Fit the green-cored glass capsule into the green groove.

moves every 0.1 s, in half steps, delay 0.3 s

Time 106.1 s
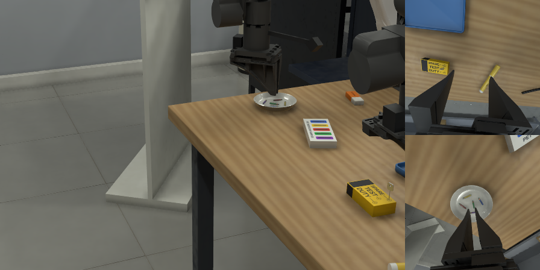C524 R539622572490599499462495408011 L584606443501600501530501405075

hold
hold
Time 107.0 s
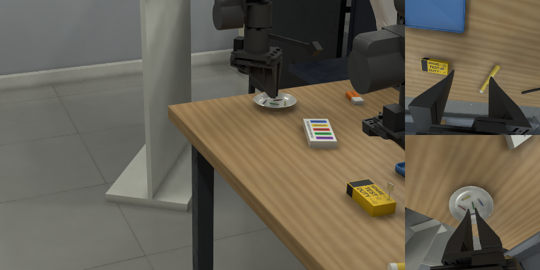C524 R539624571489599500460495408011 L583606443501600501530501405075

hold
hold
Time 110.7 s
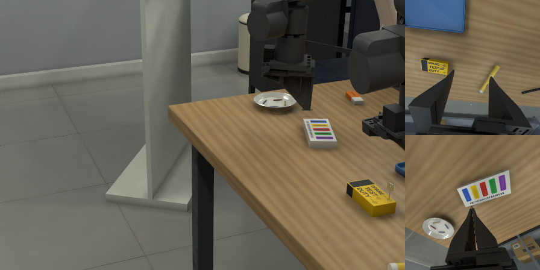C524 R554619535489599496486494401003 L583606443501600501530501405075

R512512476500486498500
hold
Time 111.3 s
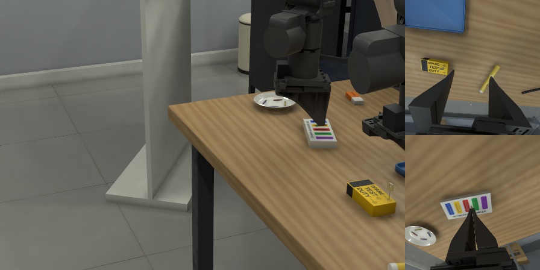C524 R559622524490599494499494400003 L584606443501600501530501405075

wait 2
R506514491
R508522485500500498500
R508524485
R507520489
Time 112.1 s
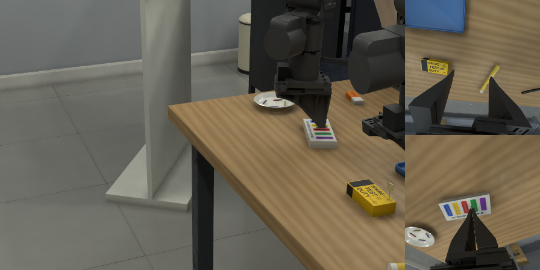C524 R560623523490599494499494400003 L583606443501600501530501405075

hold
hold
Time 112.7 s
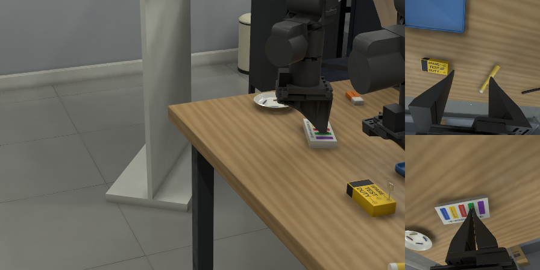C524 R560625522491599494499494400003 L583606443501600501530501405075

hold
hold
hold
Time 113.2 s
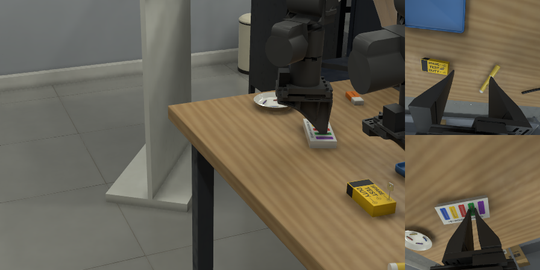C524 R560625522491599494499494400010 L583606443501600501530501405075

R503450495498500501535
R503428497
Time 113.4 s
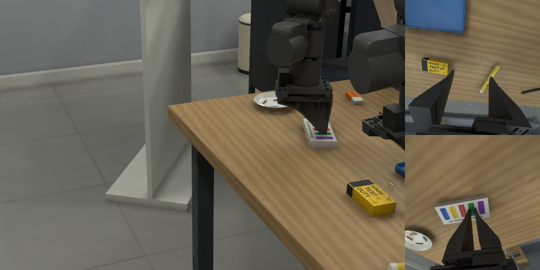C524 R560625522491599494499494400010 L583606443501600501530501405075

R501418494498500501500
R501424494498500501500
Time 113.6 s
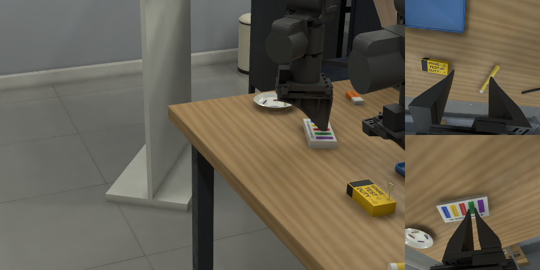C524 R560622522491599495499494400010 L583606443501600501530501405075

R501442494498500500500
R503464497
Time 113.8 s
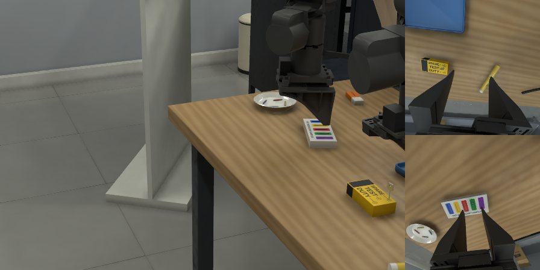C524 R560617523492600496499495400045 L583606443501600501530501405075

R503482497
hold
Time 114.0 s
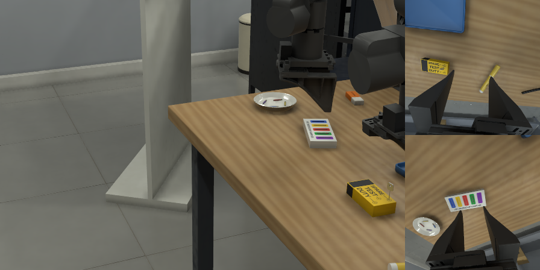C524 R560610522491599495499495400045 L583606443501600501530501405075

hold
hold
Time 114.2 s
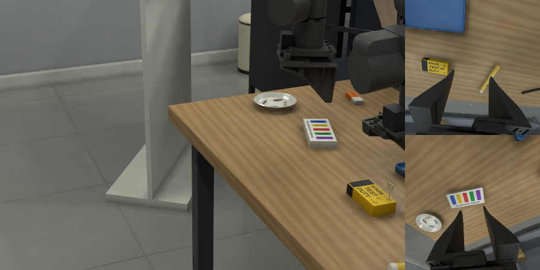C524 R560606522491599494499494400045 L584606443501600501530501405075

hold
hold
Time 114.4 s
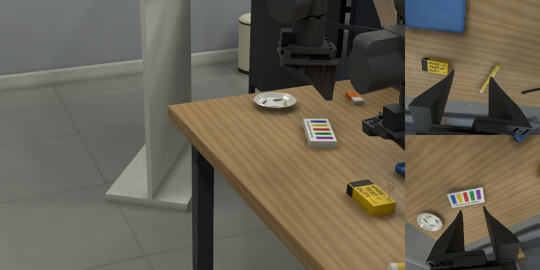C524 R560606522491599494499494400045 L583606443501600501530501405075

hold
hold
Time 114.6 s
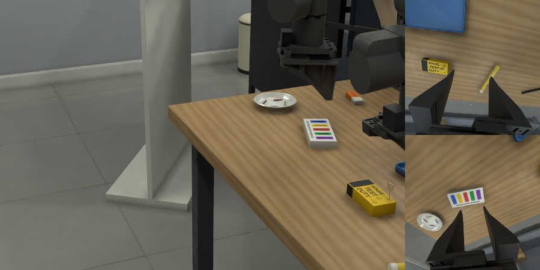C524 R560606522491599494499494400045 L583606443501600501530501405075

hold
hold
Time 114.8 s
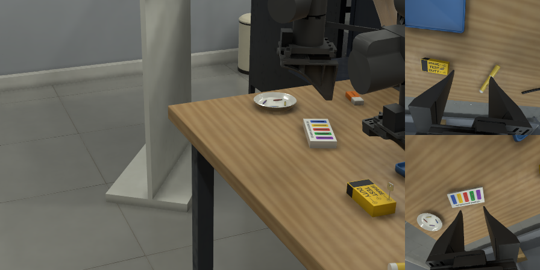C524 R560606522491599494499494400045 L583606443501600501530501405075

hold
hold
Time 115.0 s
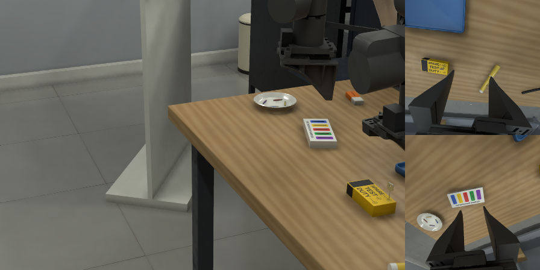C524 R560606522491599494499494400045 L583606443501600501530501405075

done
